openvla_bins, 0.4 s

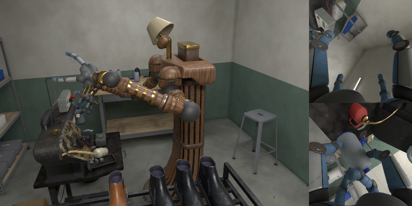R -672 69 2147, -53 82 -21, -54 -52 -66, 39, tips 0 -85 179, 38 -1 182, 0 -26 114, -39 -2 182. L -442 -157 1301, -84 -15 52, -53 36 -77, 195, tips 0 110 179, 110 0 179, 0 -110 179, -110 0 179. Base. Camera 1823, -4 -93 -36

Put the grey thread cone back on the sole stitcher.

87 128 70 128 128 128 52 128 128 128 128 128 128 128 128 128 128 128 128 128 128 128 128 128 128 255 128 128 128 128 128 128 128 128 128 128 128 128 128 128 128
